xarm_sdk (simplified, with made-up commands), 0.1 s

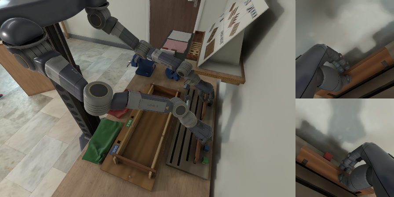R 770 -118 84, 14 0 -99, 99 0 14, 3, tips 15 37 124, 22 56 125, 6 56 125, -10 43 56, -22 42 51. L 768 142 83, 26 0 -97, -97 0 -26, 3, tips 15 -39 124, 23 -57 125, 6 -57 125, -10 -43 56, -22 -42 51. Base. Camera 642 -518 720, -23 64 -74, 94 35 1
right.set_servo_cartesian([769.6, -117.7, 84.1, 172.1, 0.2, 90.0])
right.set_gripper_position(29)
right.move_thumb(14.6, 37.4, 124.0)
right.move_index(22.1, 55.6, 125.4)
right.move_middle(6.3, 55.8, 124.9)
right.move_ring(-9.8, 43.2, 55.6)
right.move_little(-21.9, 41.7, 50.6)
left.set_servo_cartesian([768.0, 142.2, 83.1, -165.1, -0.1, -90.1])
left.set_gripper_position(30)
left.move_thumb(14.6, -38.7, 124.2)
left.move_index(23.2, -57.1, 125.2)
left.move_middle(6.5, -57.1, 125.3)
left.move_ring(-10.0, -43.3, 55.8)
left.move_little(-21.8, -41.9, 50.8)
base.move(0.0, 0.0, 0.0)

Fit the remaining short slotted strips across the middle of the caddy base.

right.set_servo_cartesian([763.2, -118.6, 86.9, 172.6, -0.1, 90.0])
right.set_gripper_position(0)
right.move_thumb(18.1, 64.1, 112.3)
right.move_index(20.3, 41.6, 119.6)
right.move_middle(5.3, 43.0, 118.1)
right.move_ring(-9.9, 42.6, 55.8)
right.move_little(-21.3, 41.3, 50.9)
left.set_servo_cartesian([761.0, 141.3, 86.0, -165.6, 0.1, -90.1])
left.set_gripper_position(0)
left.move_thumb(18.7, -66.8, 111.0)
left.move_index(20.8, -43.4, 119.6)
left.move_middle(5.0, -43.6, 118.5)
left.move_ring(-10.3, -42.8, 56.0)
left.move_little(-21.3, -41.5, 51.2)
base.move(0.2, 0.1, 0.0)
